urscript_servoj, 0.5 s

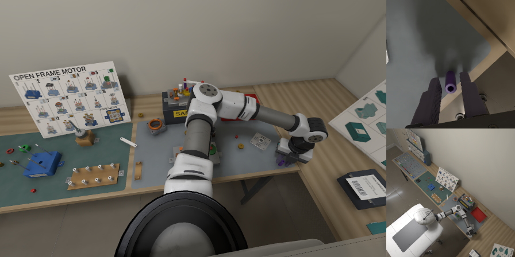R joints 10 88 103 100 95 77 -75, 494 -436 30, 0 0 -100, -59 -81 1, 26. Torso joints 678. Base. Head -9 52. Camera 244 -11 662, 61 -9 -79, -15 -99 0
servoj([0.1719, 1.5306, 1.8039, 1.7514, 1.6516, 1.3438, -1.3093])
rq_move(195)
set_torso([0.678])
set_base([0.000, 0.000, 0.0000])
set_head([-0.1495, 0.9091])

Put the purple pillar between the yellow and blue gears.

servoj([0.1717, 1.5310, 1.8029, 1.7522, 1.6512, 1.3445, -1.3183])
rq_move(255)
set_base([0.000, 0.000, 0.0001])
set_head([-0.1509, 0.9091])
